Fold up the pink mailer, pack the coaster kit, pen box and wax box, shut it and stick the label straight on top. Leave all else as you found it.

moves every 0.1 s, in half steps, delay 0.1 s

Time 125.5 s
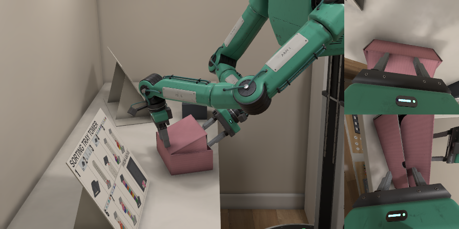C520 R523690703419555480446417486058e550645804 L487684687517598504476500597070e558627637

R504508500
L506520499
R498500500
hold
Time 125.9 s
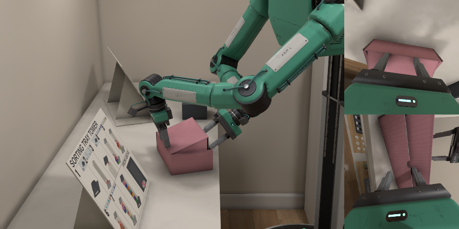C520 R524692703419556480446417486058e551646804 L487685687517598504477500597070e558627637

hold
hold
L514488505
L525460512500500504500
L542448522497500510500
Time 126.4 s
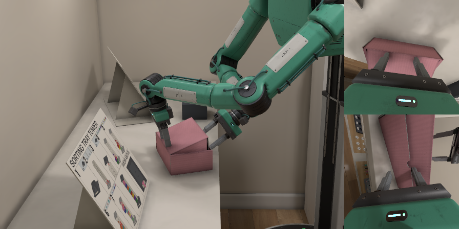C520 R523692703420556480446417486058e551646804 L489683688517598504477500597070e559627637

L560456528497498516500
L576476529497498512500
L574490523499500506500
L549508512500500502500
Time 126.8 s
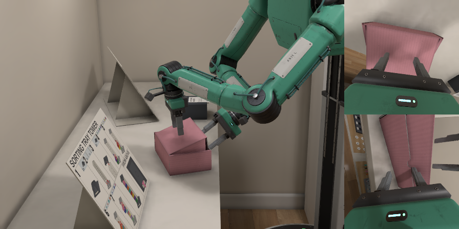C520 R523692703420556480446417486058e551646805 L501675693509600502476500597070e565632631

R504500500 L524524506
R527492512e503500508 L514538503
R550484529e510500521 L518548504e512512501
R543472560500504502500e512492547 L516546503e510510501
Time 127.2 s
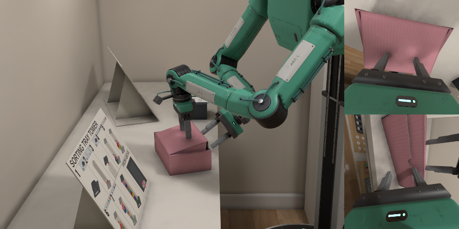C520 R527691705420556480446417486058e551646805 L507681695508600502476500597070e570635630

R520462590499508506500e509478573 L510536503
R497460616499510506500e507460597 L504520500
R488464629499510506497e508446611 L504506500
R490468638499512506500e512436614 L504478500
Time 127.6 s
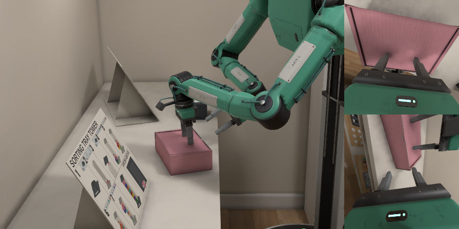C520 R530683725417553484448415489058e554641820 L508686695508600502476500597070e571637630

R497472638499512508497e520432610 L498444500502500498483
R509474639499512508500e528426607 L473406491
R520478638499512508496e535422600 L449392485500500500486
R526480635499512508500e536418590 L432406480
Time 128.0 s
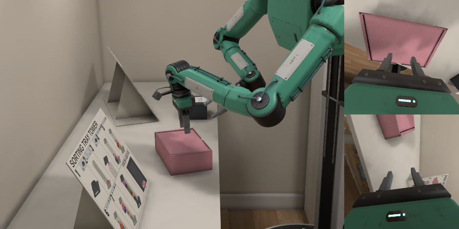C520 R530678755414549490451413494048e558626844 L504673694508600502476500597044e568634629

R530482635501512508497e539414582 L430436480
R536484636501512508500e539412574 L455466486
R542486632499512508496e536412564 L484486495
R547488629499512506500 L502496498
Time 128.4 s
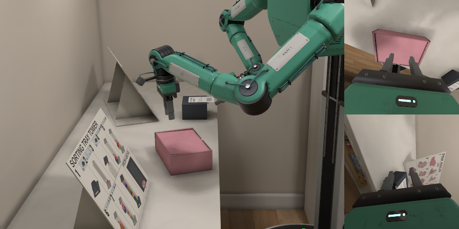C520 R537675784411545497455411498041e566608862 L492661691509600502476500597044e558625631

R549488623499512506500
R545494602501510506500
R535496575502508504500
R518498540
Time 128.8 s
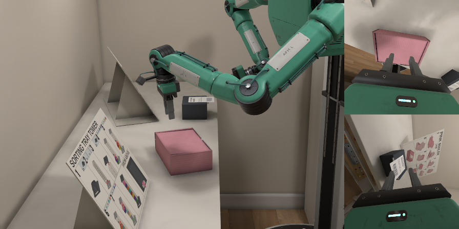C520 R546673807409541504459409502041e573592872 L493661691508600502476500597044e558625631

R509498513
R502498498500500502500
R502498498
hold
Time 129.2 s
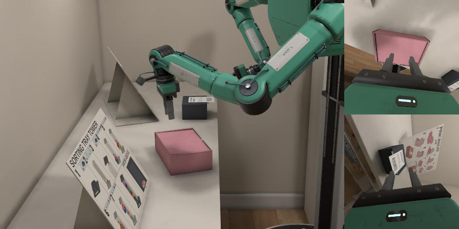C520 R548673811409540505460409502041e574589873 L492661691508600502476500597044e558625631

hold
R494528499502500518496
R482556498503500536491
R470562497502498544500
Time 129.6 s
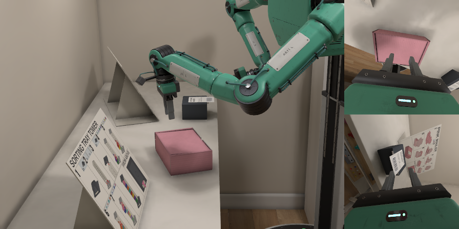C520 R547677811406532505468405502041e574592872 L493661691508600502476500597044e558625631

R462548501502500542483
R460528500501500530500e489552469
R464510499501500516460
R478500500
